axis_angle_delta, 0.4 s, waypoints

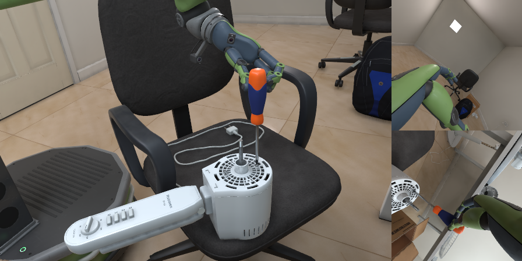R 61 -773 768, -89 -43 -16, 46 -85 -26, 20, tips 27 49 145, 24 87 145, 6 82 147. L 533 -86 1014, 38 -88 -27, -92 -36 -12, 118, tips 15 27 141, 23 -110 144, 6 -110 144. Camera -432 -980 987, 72 47 -52, 50 -86 -10

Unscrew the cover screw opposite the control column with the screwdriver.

right position: 0.0 0.0 -0.2; rotation: -0.08 -0.21 0.97 0.5; gripper: 0.6; thumb: 0.0 4.0 -1.5; index: -0.1 -2.3 -0.4; middle: 0.0 -1.6 -0.4
left position: 0.0 0.0 0.0; rotation: -0.64 -0.70 0.33 0.1
